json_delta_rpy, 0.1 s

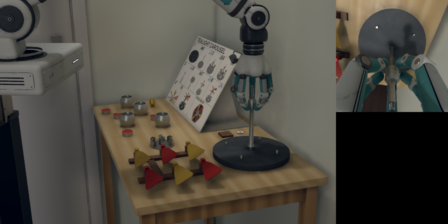R 680 177 944, 0 0 -100, 95 -31 0, 30, tips 0 -23 147, 23 -7 147, 13 19 146, -14 19 146, -22 -7 147. Base. Camera 655 -1158 1357, -16 94 -31, 99 16 -3

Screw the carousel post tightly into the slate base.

{"arm": {"rotation": {"roll": 0.1, "pitch": -0.1, "yaw": 9.7}}}
